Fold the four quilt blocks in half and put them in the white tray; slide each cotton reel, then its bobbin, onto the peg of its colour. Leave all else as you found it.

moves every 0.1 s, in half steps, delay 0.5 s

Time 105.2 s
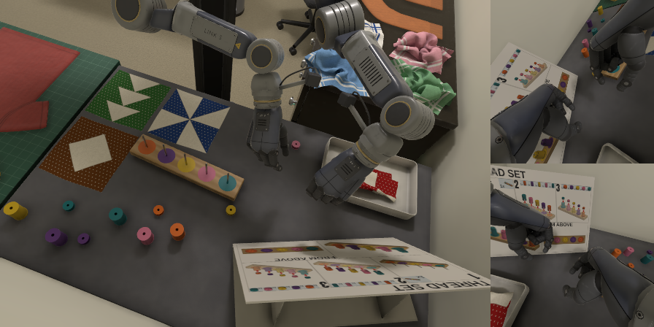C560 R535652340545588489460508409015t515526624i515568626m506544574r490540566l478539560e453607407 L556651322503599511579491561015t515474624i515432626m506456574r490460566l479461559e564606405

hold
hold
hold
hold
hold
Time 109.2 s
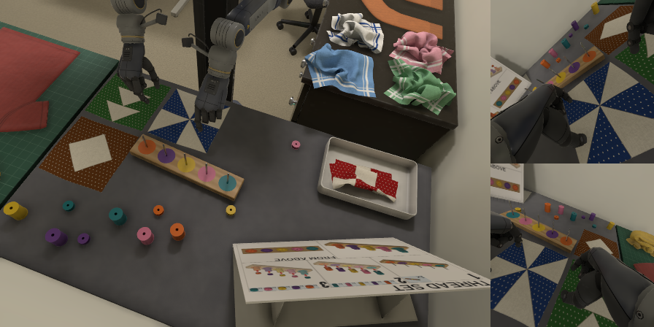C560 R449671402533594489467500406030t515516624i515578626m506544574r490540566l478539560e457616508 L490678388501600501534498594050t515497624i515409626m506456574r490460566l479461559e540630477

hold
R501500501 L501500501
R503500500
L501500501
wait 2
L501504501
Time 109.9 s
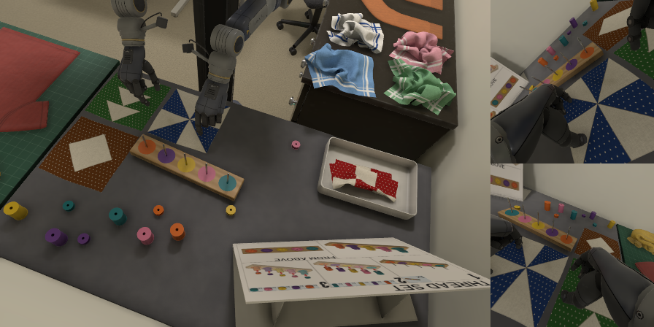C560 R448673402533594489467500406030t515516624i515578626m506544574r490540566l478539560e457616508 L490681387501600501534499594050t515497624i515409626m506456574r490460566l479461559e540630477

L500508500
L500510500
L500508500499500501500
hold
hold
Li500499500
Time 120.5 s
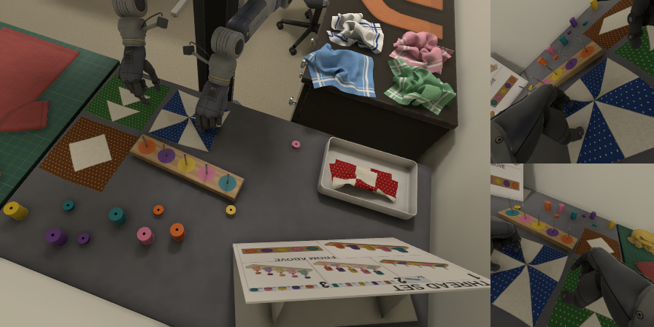C560 R449673402533594489467500406030t515516624i515578626m506544574r490540566l478539560e457616508 L490683387500600501534499594030t515484624i515422626m507457574r490460566l479461560e540630477

hold
hold
Li500496499
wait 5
L499500501i500497501
hold
Li500498501
L501500501
Li501499500
hold
hold
Li500500501
L499500501i500501500
hold
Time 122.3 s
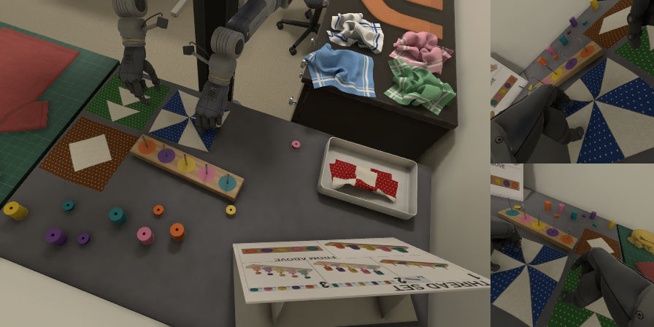C560 R449673402533594489467500406030t515516624i515578626m506544574r490540566l478539560e457616508 L490683387500600501534499594031t515484624i515421626m507457574r490460566l479461560e540630477

hold
Li500501500
hold
hold
Li500501500
hold
Li500502499
hold
Li500502500
hold
hold
Li500500501
Li500499500
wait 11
Lt500503500i500496500
Li500495500
Lt500502500
Li500497500
hold
hold
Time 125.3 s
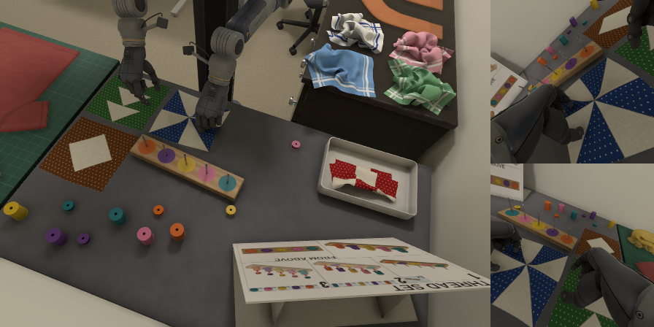C560 R449673402533594489467500406030t515516624i515578626m506544574r490540566l478539560e457616508 L490683387500600501534499594030t515484624i515423625m506457574r490460566l479461560e540630477

Lt500495500i500504500
Li500505500
L500502500t500495500i500505500
Lt500496500i500505500
Lt500497500i500505500
Lt500497500i500505500
Lt500497500i500505500
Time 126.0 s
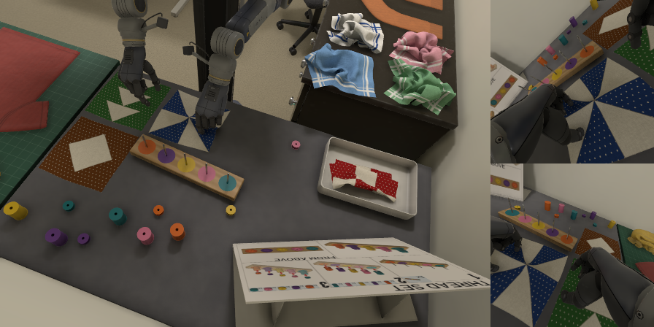C560 R449673402533594489467500406030t515516624i515578626m506544574r490540566l478539560e457616508 L490683387500600501534499594032t515484624i515420625m507457574r490460566l479461560e540630477

L501502504t500497500i500505500
Lt500497500i501506500
Lt500497500
Lt500497500i501507499
Lt500497500i500507499
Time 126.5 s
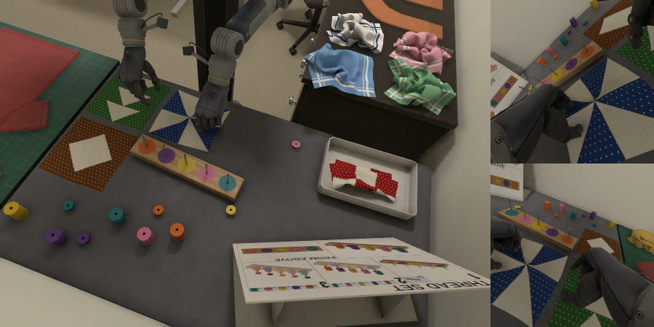C560 R449673402533594489467500406030t515516624i515578626m506544574r490540566l478539560e457616508 L489683386500600501534499594024t515479624i515424625m507457574r490460566l479461560e540630477

Lt500497500i500506500
Lt500497500
Lt499497500i500505500
Lt499496500i500507499
Lt500496500i501508499
Lt500496500i501508499
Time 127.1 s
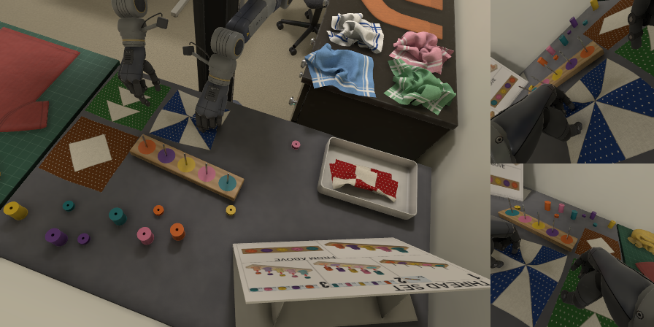C560 R449673402533594489467500406030t515516624i515578626m506544574r490540566l478539560e457616508 L490683387500600501534499594017t515474624i515429625m507457574r490460566l479461560e540630477

Lt500497500
Lt500496500i500506500
Lt500496500i500506500
Lt500496500i501507500
Lt500496500i501509499
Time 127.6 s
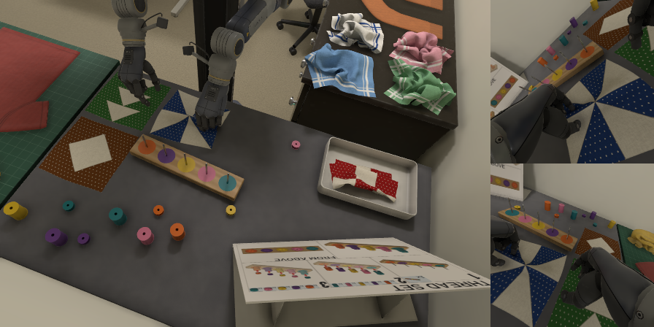C560 R449673402533594489467500406030t515516624i515578626m506544574r490540566l478539560e457616508 L490683387500600501534499594010t515469624i515433626m507457574r490460566l479461560e540630477

Lt500496500i501510499
Lt500496500i501510499
Lt500496500i502510498
Lt500496500i502510497
Lt500495500i501504499
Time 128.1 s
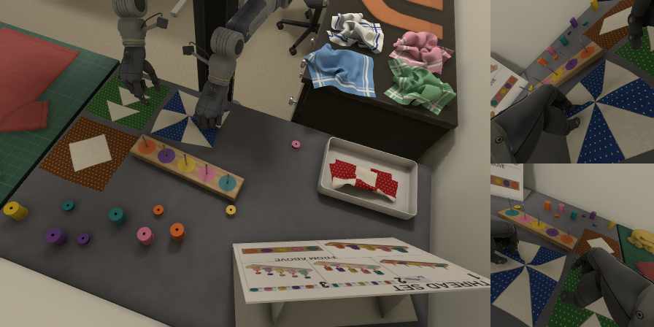C560 R449673402533594489467500406030t515516624i515578626m506544574r490540566l478539560e457616508 L489683386500600500534499594002t515464624i515437627m507457574r490460566l479461560e540630477

Lt500494499
Lt500495499
Lt501487495i502516495m500500499r500500499l500500499
Lt503475489i505527488m500500497r500500497l500500497
Lt504465482i507537481l501500497
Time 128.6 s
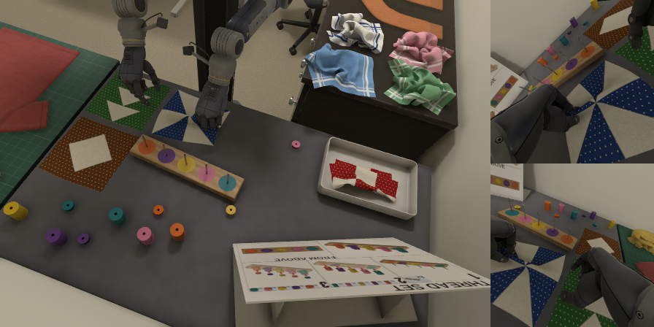C560 R449673402533594489467500406030t515516624i515578626m506544574r490540566l478539560e457616508 L490683386500600501534499594000t515460625i516445627m507457574r490460566l479461560e540630477

Lm500500497r500500497
Lm500500497r500500497l501499497
Lt504465482i507535481m500500497
Lm500500497r500500497l500500498
Lm500500497r500500497l500500498
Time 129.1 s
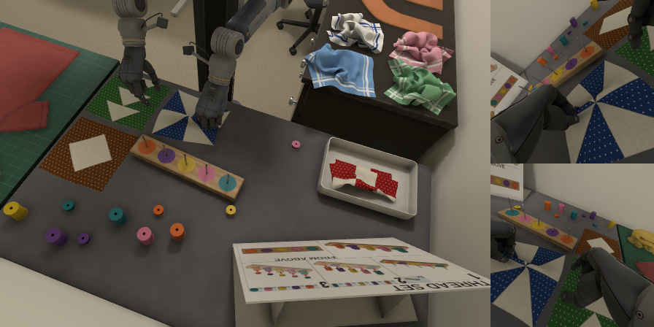C560 R449673402533594489467500406030t515516624i515578626m506544574r490540566l478539560e457616508 L490683387500600501534499594000t515459625i516445626m507456572r490460564l479461558e540630477

Lm500500497l500500498
Lm500500497r499499498l500499498
Lm500500497
Lm500499498l500499499
Lm500499498r500499499l500499499
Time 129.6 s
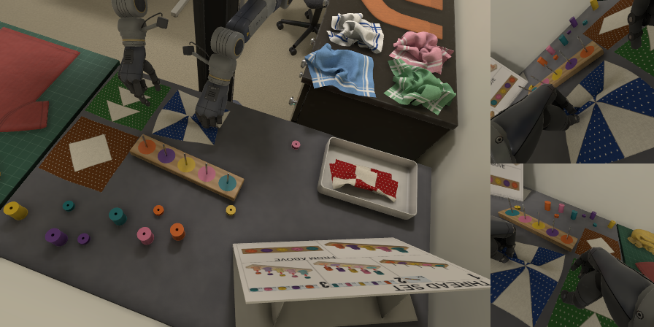C560 R449673402533594489467500406030t515516624i515578626m506544574r490540566l478539560e457616508 L490683387500600501534499594000t515459625i516446626m507456568r491460560l479460554e540630477

Lm500499499
Lr500499499l500499499
Lr500498499
hold
hold
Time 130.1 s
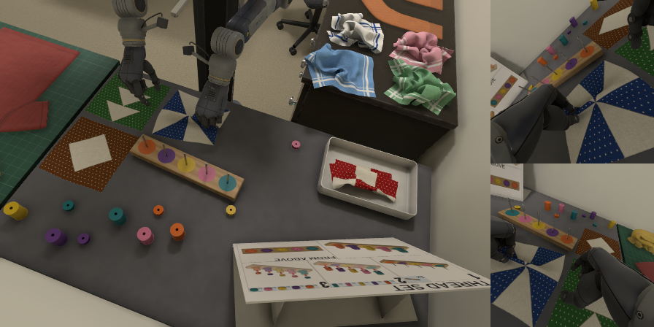C560 R449673402533594489467500406030t515516624i515578626m506544574r490540566l478539560e457616508 L490683387500600501534499594000t515459625i516446626m507455563r490459557l478459551e540630477

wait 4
L501500504497500500500t504468484i506533483l500500501
L501500504494500503500t502482492i503519492m500501504r500500503l501502502
L501498507492500503500t501502498i500500498m500501506r500503505l501503506
L501498510492500503500t499510499i496489500m500502508r500503509l501502507
L503496511492500503500t498511500i494490499m500501507
L503496508492500503500i496492499m500500506l500500503
L503500506493500501500t500503500i499498499m500500502l500500502
L501500504494500503500i500500501m500499501
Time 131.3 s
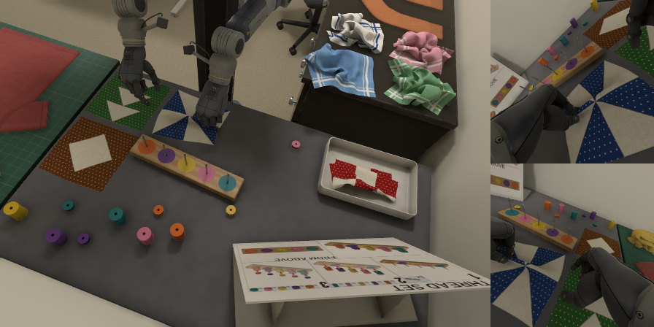C560 R449673402533594489467500406030t515516624i515578626m506544574r490540566l478539560e457616508 L490683387499600498534502594000t517459625i521446627m507456565r490457558l478459552e540629480

L501502504i500501501r500500501
L501502501i500501500
hold
L500504500
hold
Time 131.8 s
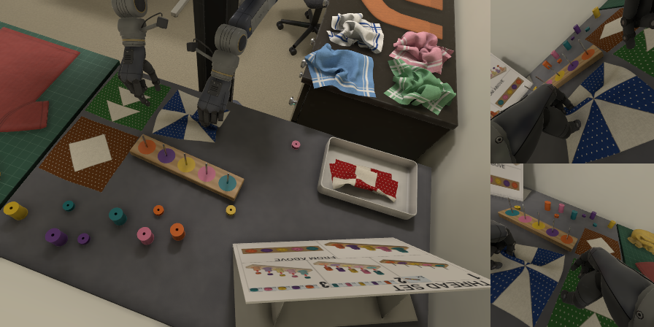C560 R449673402533594489467500406030t515516624i515578626m506544574r490540566l478539560e457616508 L490682389497600492534509594008t515470624i515437625m507457574r490460565l479461559e540627485

Lt500500501
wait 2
L499504499
L499504496
L499504493
L497506492
L497506492t500497499
hold
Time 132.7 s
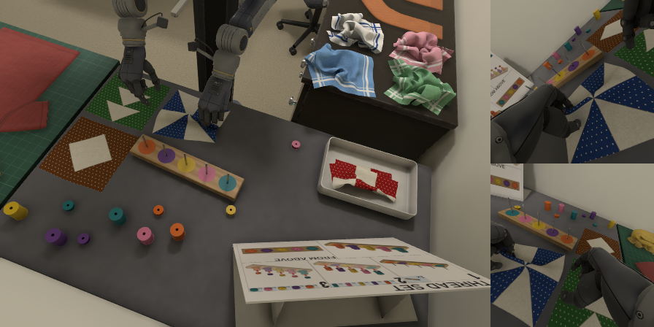C560 R449673402533594489467500406030t515516624i515578626m506544574r490540566l478539560e457616508 L490682389496599490533510594007t515469625i515438625m507456574r490460566l479461560e540627486

Lt500494498
L500506497
Lt500495499
hold
Lt500495500i500504500
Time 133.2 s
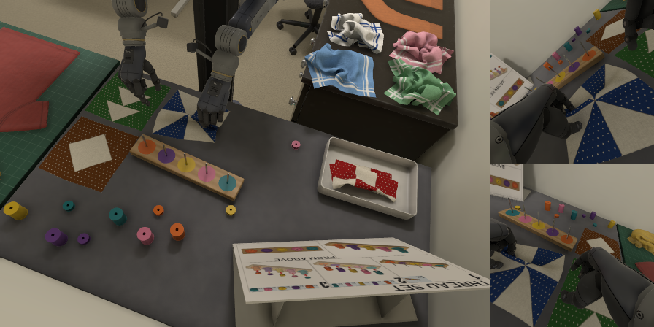C560 R449673402533594489467500406030t515516624i515578626m506544574r490540566l478539560e457616508 L490682388496600491534510594011t515473625i515438625m507456574r490460566l479461560e540628484

hold
Li500505500
Lt500494500i500505500
L500504497i500505500
Lt500493500i501506500
Lt500492499i501506499
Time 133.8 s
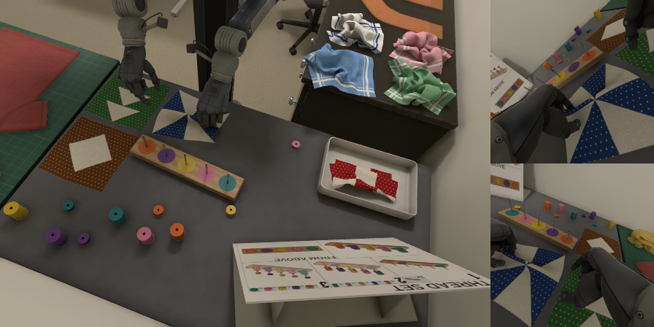C560 R449673402533594489467500406030t515516624i515578626m506544574r490540566l478539560e457616508 L490683387496600491534510594007t515469624i515438625m507456574r490460566l479461560e540628484

Lt500491499i501506499
Lt501491499i501505499
Lt500490499
Lt500491498i500502499
Lt501482494i502514495m500500499r500499498l500500499
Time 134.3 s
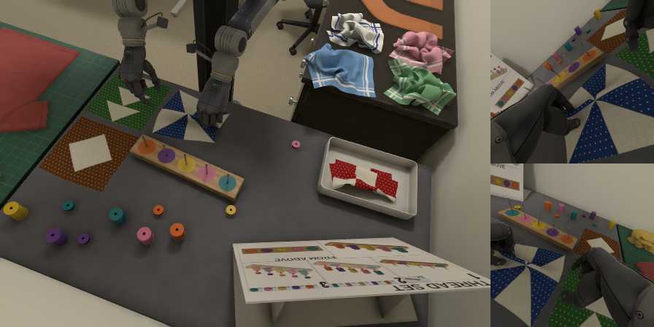C560 R449673402533594489467500406030t515516624i515578626m506544574r490540566l478539560e457616508 L490682387496600491534510594000t515465625i516447626m507456574r490460566l479461560e540628483

Lt503470487i504526488m500500497r500500497l500500497
Lt505461481i507534481r500500497l501500497
L501506499i507533481m500500497r500500497
Lt504460481m500500497r500500497l501499498
Lm500500497r500500497l501500498
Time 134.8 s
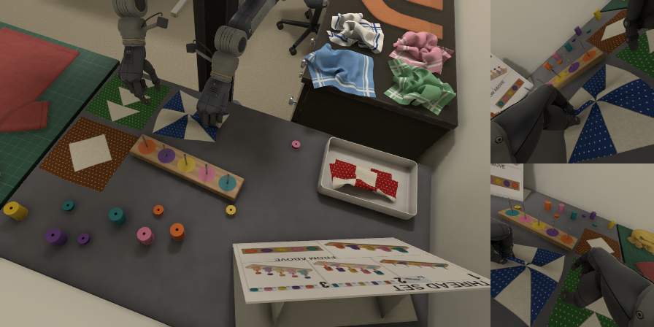C560 R449673402533594489467500406030t515516624i515578626m506544574r490540566l478539560e457616508 L490682387496599491534510594000t515463626i517448626m507456574r490460566l479461560e540628483

L500506497m500500497r500500497l500500498
Lm500500497r500500497l500500498
Lm500500497l500500498
Lm500500497r500499498l500499498
Li507534480m500500497l500499498
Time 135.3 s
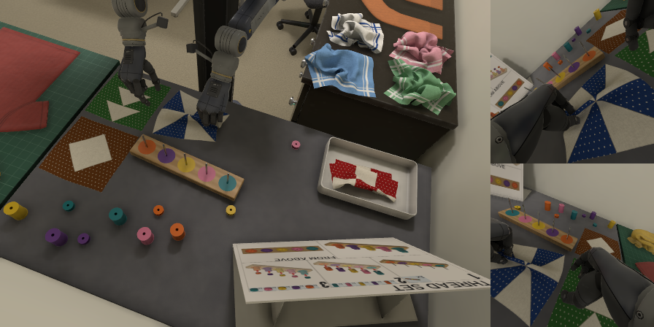C560 R449673402533594489467500406030t515516624i515578626m506544574r490540566l478539560e457616508 L490682387496599491534510594000t515462626i517449626m507456569r490460561l479460556e540628483

Lm500499498r499499498
Lm500499498r499499499l500499499
Ll500499499
Lr500498499
R503500497 L501504499503498503500
R507502496 L503500497504500507500
